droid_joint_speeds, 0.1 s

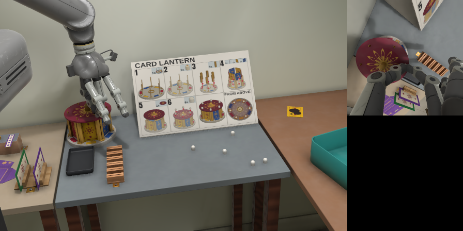R joints -34 84 -53 87 59 62 73, 627 -39 123, -5 -5 -100, -71 -70 7, 0, tips 0 -8 174, 30 112 167, 0 9 177, -30 112 167. Torso joints 904. Camera -506 -407 688, 88 10 -46, 9 -99 -6

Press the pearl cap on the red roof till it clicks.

[0.00, -0.03, -0.01, 0.02, -0.02, 0.01, -0.01, 1.00, 0.000, 0.000, 0.000, 0.000, 0.000, 0.000, 0.000, 0.000, 0.000, 0.000, 0.000, 0.000, 0.000]
